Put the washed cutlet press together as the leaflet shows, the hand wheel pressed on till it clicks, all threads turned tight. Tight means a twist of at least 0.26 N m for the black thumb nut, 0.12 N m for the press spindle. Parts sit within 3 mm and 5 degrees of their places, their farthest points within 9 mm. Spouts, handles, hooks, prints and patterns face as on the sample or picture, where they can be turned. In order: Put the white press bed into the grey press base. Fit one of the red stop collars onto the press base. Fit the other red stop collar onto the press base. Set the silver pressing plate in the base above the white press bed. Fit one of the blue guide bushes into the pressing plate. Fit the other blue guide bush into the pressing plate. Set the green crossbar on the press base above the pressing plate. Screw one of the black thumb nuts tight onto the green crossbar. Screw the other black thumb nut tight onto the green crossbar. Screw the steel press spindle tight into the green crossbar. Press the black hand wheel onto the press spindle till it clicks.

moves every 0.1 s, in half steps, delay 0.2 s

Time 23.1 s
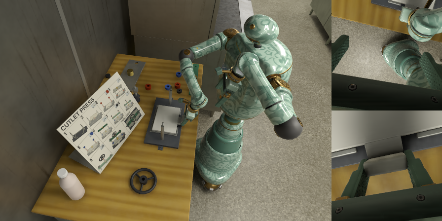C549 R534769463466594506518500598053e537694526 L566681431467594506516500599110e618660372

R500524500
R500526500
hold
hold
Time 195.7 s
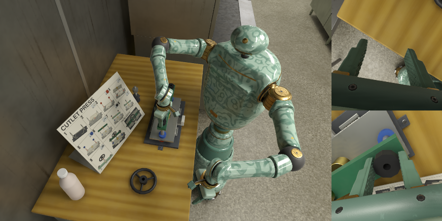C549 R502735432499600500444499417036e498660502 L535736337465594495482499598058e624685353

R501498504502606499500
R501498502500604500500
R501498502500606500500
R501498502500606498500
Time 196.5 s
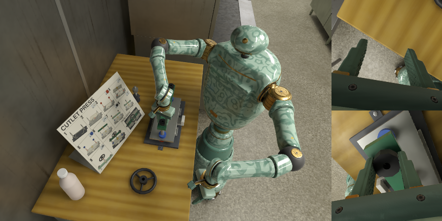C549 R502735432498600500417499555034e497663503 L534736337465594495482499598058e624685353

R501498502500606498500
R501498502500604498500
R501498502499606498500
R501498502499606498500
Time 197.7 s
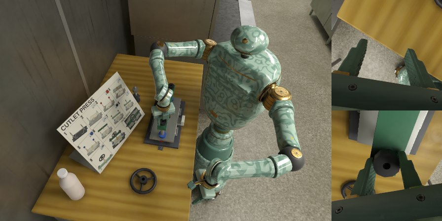C549 R502736432499600502598501521034e495668503 L534736336465594495482499598058e624685353

R501498502498520500500
hold
hold
R501498502498498500514
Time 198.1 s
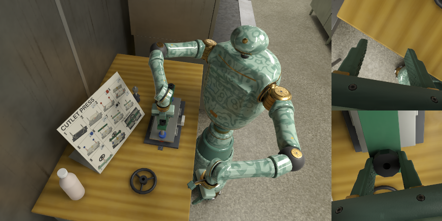C549 R502736432499600502600501491034e495669503 L534736336465594495482499598058e624685353

hold
hold
hold
R500500500500486500500
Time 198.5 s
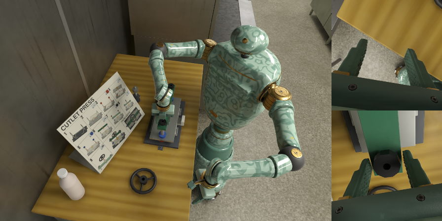C549 R502735433499600501600501491048e495669503 L534736337465594494482499598058e624685353

R500500500500454500500
R502500500498426500500
R501498502498408500500
R500498502500398502500
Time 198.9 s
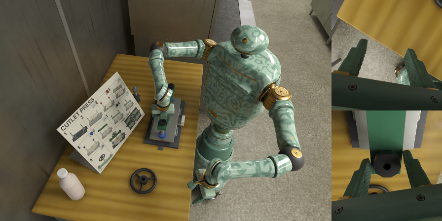C549 R502736433499600501600501506048e495669503 L534736337465594495482499598058e624685353

R500498500500394502500
R502500500500396500500
R502498500500396500500
R500498500500396502500
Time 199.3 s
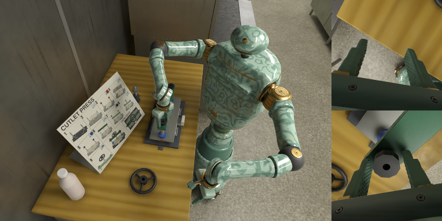C549 R502736433499600501571500571048e495667503 L534736337465594494482499598058e624685353

R500500500500394500500
R502500500500394500500e504486499
R500498500498396500500
R500498502498396500500
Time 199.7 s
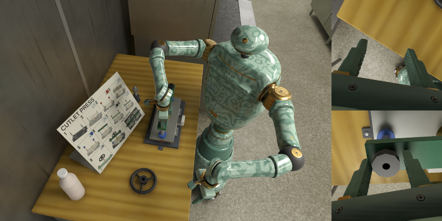C549 R502736433499600501490499600048e496665503 L534736337465594494482499598058e624685353

R501500502500396502500
R502500500500396502500
R502498500500396500500
R500498500500396500500
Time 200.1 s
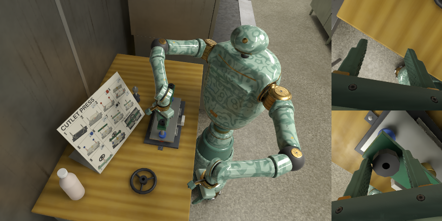C549 R502736433499600501423499564048e497663503 L534736337465594494482499598058e624684353

R500498500500396500500
R500498500500394500500
R501500502498394500500
R501500502498396500500
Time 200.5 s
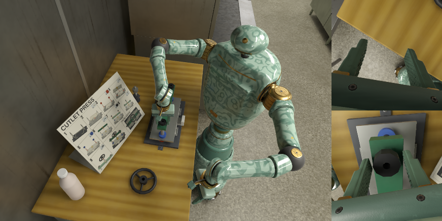C549 R502736433499600501400499502048e497662502 L534736337465594494482499598058e624684353

R500500502500396502500
R500498500500396502500
R502498500500396500500
R502498500500394500500
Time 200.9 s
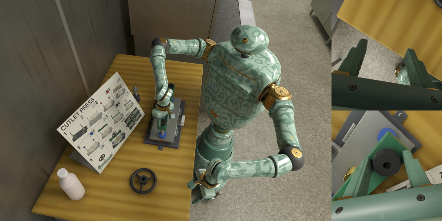C549 R502736433499600500428500431048e497661502 L534736337465594494482499598058e624684353

R500500500500394500500
R500500500500394500500
R500498500500394500500
R501498502500400500500
